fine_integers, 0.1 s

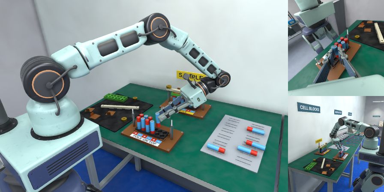R 395 -119 870, -72 53 -45, 59 80 0, 16. Base. Camera -180 -523 1300, 68 59 -44, 63 -78 -6
39458,-11931,87019,-6449,-19560,-3968,1634,0,0,0

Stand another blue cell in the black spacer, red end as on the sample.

38715,-11305,86048,-6848,-19080,-4389,0,0,22,0
